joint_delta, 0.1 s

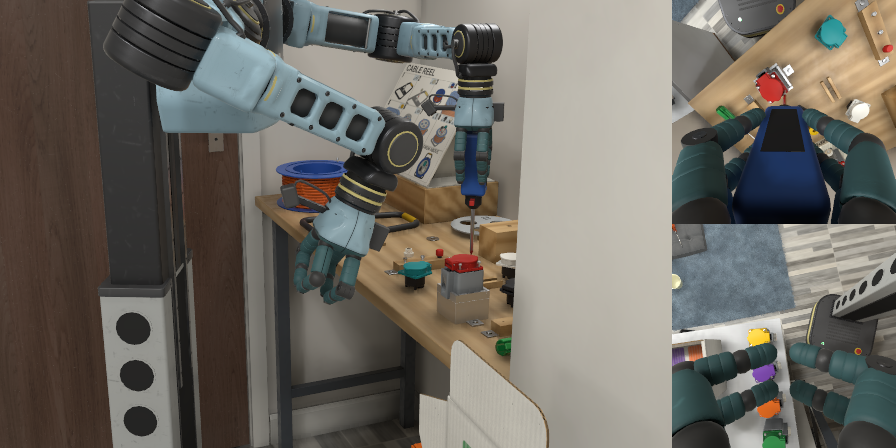R joints 40 98 -70 134 -95 88 115, 202 -374 196, -43 -10 -90, -23 97 0, 9, tips 19 -13 109, 19 12 109, -19 13 109, -19 -13 109. L joints 78 35 -83 104 -100 92 147, 449 92 256, 1 -1 -100, 20 98 -1, 33, tips 19 24 130, 19 -25 130, -19 -26 131, -19 26 131. Torso joints 828. Base. Camera 293 -1351 575, -6 96 -28, 100 6 -1

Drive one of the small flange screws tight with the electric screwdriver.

Rt500500500i500500500m500500500r500500500 L499500500501499500501485t500477492i501537481m501539479r501461481 B500500500
